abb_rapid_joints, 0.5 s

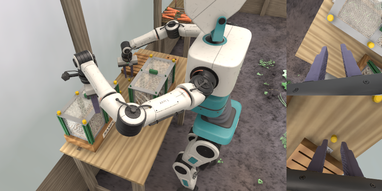R joints 82 4 -109 42 -91 72 -86, 621 -114 53, 11 -14 -98, 78 62 0, 32. L joints 113 67 -98 94 -80 102 -106, 448 400 307, 0 0 -100, 72 -69 0, 32. Torso joints 382. Base. Camera -82 867 1025, 37 -61 -70, -87 -48 -4
T_ROB_R: MoveAbsJ [82.4,3.5,-108.7,42.3,-91.3,71.9,-86.5], vmax, fine, tool0;
T_ROB_R: g_MoveTo 31.9;
T_ROB_L: MoveAbsJ [112.8,66.8,-98.1,94.0,-80.1,102.4,-106.0], vmax, fine, tool0;
T_ROB_L: g_MoveTo 32.3;
Set_torso [382.5];
Set_base [0.0,0.0,0.0];

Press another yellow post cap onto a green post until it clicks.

T_ROB_R: MoveAbsJ [78.9,1.5,-109.2,37.5,-92.0,69.3,-88.2], vmax, fine, tool0;
